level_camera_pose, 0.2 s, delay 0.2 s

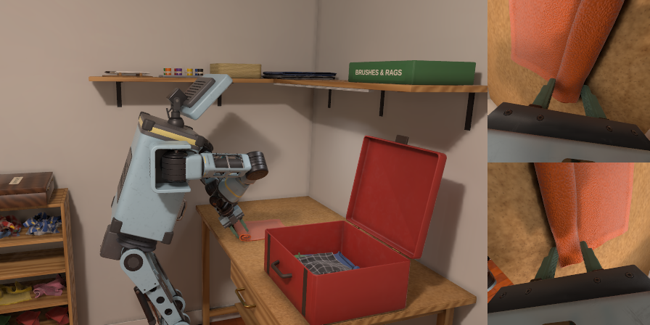R 2 737 1886, 52 85 14, 82 -53 22, 43. L -30 737 2063, 53 84 14, -80 55 -23, 50. Base. Camera 767, 0 21 98, 100 -2 0
R500684721552585514582447522043 L493684766553584514420555477050 B500500500

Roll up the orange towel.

R501685722549586513583449522038 L493685766545588512415547476042
